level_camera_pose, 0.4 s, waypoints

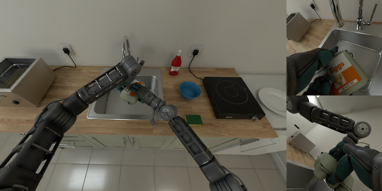R -51 518 374, -54 62 57, -52 -78 35, 61, tips 15 7 124, 21 84 126, 4 83 125, -12 78 122. L -73 549 415, 31 94 -16, 81 -35 -46, 0, tips 64 -96 79, 23 -80 105, 5 -84 111, -14 -78 106. Base. Head 15 55. Camera 766, 0 82 57, 100 0 0
R487630343446562557448422535061t500500500i500500500m500500500r500500500 L482637354531594484581465454000t500500500i500500500m500500500r500500500 B500500500 E500500

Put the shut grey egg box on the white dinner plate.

R487629344446562557448422535058t499503500i500499500 L482637354530594484582466453000i499503499 B529379496
